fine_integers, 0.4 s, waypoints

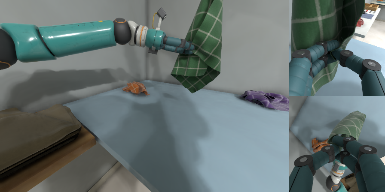R 563 -103 398, 34 -1 -94, -88 -34 -32, 0, tips 0 0 143, 12 1 147, -12 -6 143. L 561 -71 202, 4 -98 -21, -100 -4 0, 0, tips 0 0 141, 12 -5 145, -12 -4 144. Base. Head 10 22. Camera 193 16 173, 91 16 -38, 17 -98 0
56295,-10273,39840,-23895,16738,-4341,0,0,-5,14270,1152,102,14663,-1151,-600,14279,56129,-7147,20152,13976,-13354,11271,0,0,34,14121,1151,-456,14499,-1152,-355,14373,0,0,0,1743,3845

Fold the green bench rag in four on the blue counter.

56412,-11427,39426,-20862,19925,-3742,0,0,2202,12757,1151,-2075,13321,-1151,-2060,13401,56190,-5840,20829,15072,-13972,10790,0,0,-1745,12987,1152,1331,13541,-1151,1078,13639,7,-7,-6,1788,3845
